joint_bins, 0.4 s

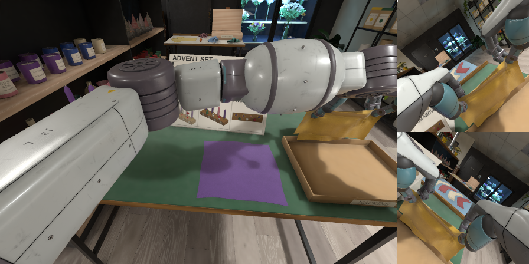R joints 109 81 -65 99 78 -47 10, 801 -537 156, 27 1 -96, 95 18 27, 0, tips 22 52 151, 31 68 153, 6 66 153. L joints 127 -6 -87 80 40 -83 77, 800 -352 142, 26 0 -97, -95 17 -26, 0, tips 21 -52 151, 29 -70 154, 7 -67 152. Torso joints 281. Base. Head 4 37. Camera 264 6 445, 80 6 -60, 7 -100 0

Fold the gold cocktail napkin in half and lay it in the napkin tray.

135 114 121 110 127 127 123 0 128 128 128 128 128 128 128 128 128 125 125 128 110 127 139 118 0 128 128 128 128 128 128 128 128 128 129 128 128 128 128 128
